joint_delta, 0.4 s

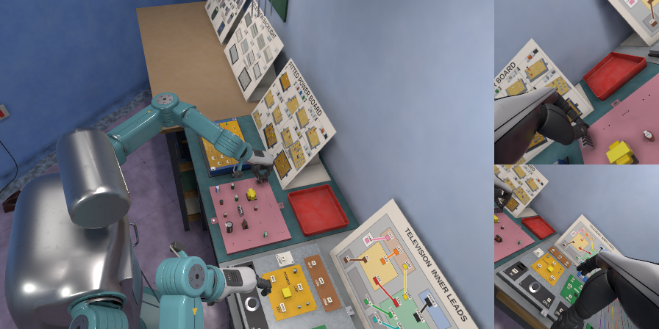R joints 137 65 -73 130 98 -102 65, 404 -252 1120, 0 0 -100, 100 0 0, 96, tips 15 -12 123, 21 106 124, 4 106 125. L joints 102 44 -83 106 53 -79 68, 616 188 934, 8 0 -100, -99 -7 -8, 0, tips 15 -38 124, 16 -53 125, 7 -44 63. Torso joints 195. Base. Camera 317 -536 1916, 20 61 -76, 96 -28 3

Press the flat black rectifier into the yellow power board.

R502499501499501498500500 L490680516510557591358500t501491497i502509497m500500500 T499 B500500500
